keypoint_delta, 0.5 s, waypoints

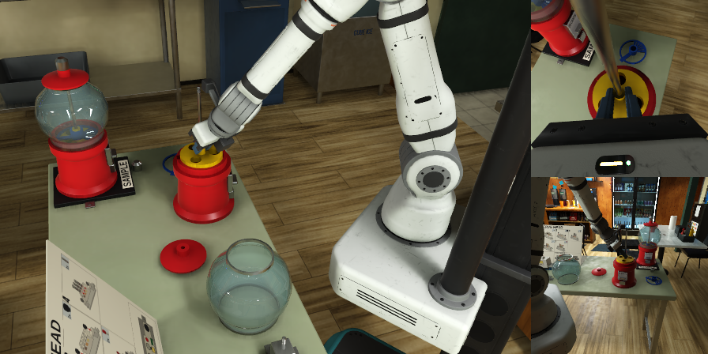R -125 667 1008, -42 78 47, 75 1 66, 18. Base. Camera 1685, 2 60 80, 100 -4 0

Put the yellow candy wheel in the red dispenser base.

R499527500514499511487499488 B501500500
